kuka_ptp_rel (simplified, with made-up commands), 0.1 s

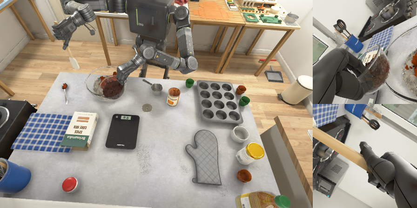R joints 93 55 -78 118 22 -95 -7, 530 -349 373, 39 -89 -24, 90 42 -10, 0, tips 65 98 76, 23 44 58, 5 45 53, -13 42 47, -28 38 45. L joints 53 28 -46 108 41 -66 17, 536 35 194, 32 -17 -93, -72 60 -35, 0, tips 17 -38 124, 22 -53 125, 6 -49 125, -12 -53 121, -26 -63 109. Torso joints 383. Base. Camera 1067 416 865, -55 -17 -82, -35 94 4

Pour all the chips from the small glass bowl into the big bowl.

R: PTP_REL {A1 0.01, A2 -0.06, A3 -0.01, A4 -0.02, A5 -0.01, A6 -0.04, A7 0.00}
L: PTP_REL {A1 0.14, A2 -0.03, A3 -0.03, A4 -0.13, A5 0.68, A6 0.07, A7 -0.54}
L: SET_little({little_x 0.0, little_y -1.4, little_z 0.5})
